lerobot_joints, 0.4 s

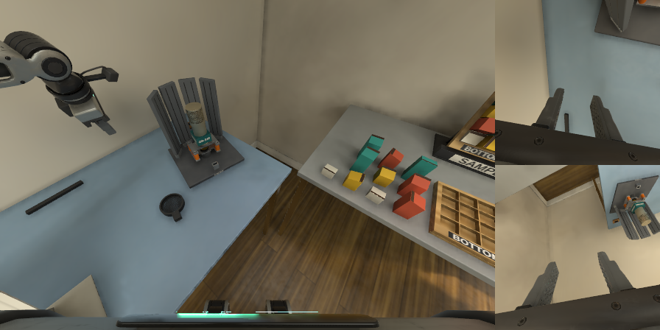R joints 135 57 -110 55 129 -85 142, 537 -406 533, 53 46 -71, -65 76 1, 59. L joints 116 62 -123 92 81 -69 -23, 524 417 239, 32 20 -93, -75 -54 -38, 40. Torso joints 467. Base. Head 0 50. Camera 117 0 535, 64 0 -77, 0 -100 0
{"right_j1.pos": 135.3, "right_j2.pos": 57.4, "right_j3.pos": -110.1, "right_j4.pos": 55.1, "right_j5.pos": 128.5, "right_j6.pos": -85.1, "right_j7.pos": 142.4, "right_grip.pos": 54, "left_j1.pos": 115.8, "left_j2.pos": 62.5, "left_j3.pos": -122.8, "left_j4.pos": 92.2, "left_j5.pos": 81.4, "left_j6.pos": -69.2, "left_j7.pos": -23.5, "left_grip.pos": 36, "t1.pos": 466.8, "forward.pos": 0.0, "left.pos": 0.0, "turn_left.pos": 0.0, "pan.pos": 0.1, "tilt.pos": 49.9}

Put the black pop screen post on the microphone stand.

{"right_j1.pos": 135.3, "right_j2.pos": 57.4, "right_j3.pos": -110.1, "right_j4.pos": 55.0, "right_j5.pos": 128.5, "right_j6.pos": -85.1, "right_j7.pos": 142.4, "right_grip.pos": 54, "left_j1.pos": 109.4, "left_j2.pos": 65.4, "left_j3.pos": -123.5, "left_j4.pos": 88.3, "left_j5.pos": 74.3, "left_j6.pos": -71.7, "left_j7.pos": 13.1, "left_grip.pos": 36, "t1.pos": 466.8, "forward.pos": -0.1, "left.pos": 0.0, "turn_left.pos": 0.0, "pan.pos": 0.0, "tilt.pos": 49.9}
